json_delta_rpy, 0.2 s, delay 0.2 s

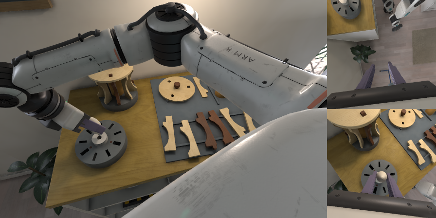R 482 3 121, 15 -31 -94, -90 -44 1, 35. L 420 431 260, 0 0 -100, -96 29 0, 49. Base. Head -32 50. Camera 135 -41 534, 54 -34 -77, -53 -85 0

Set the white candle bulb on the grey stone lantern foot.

{"right": {"position": {"x": -0.3, "y": 1.1, "z": -0.3}, "grip": 0.26}}
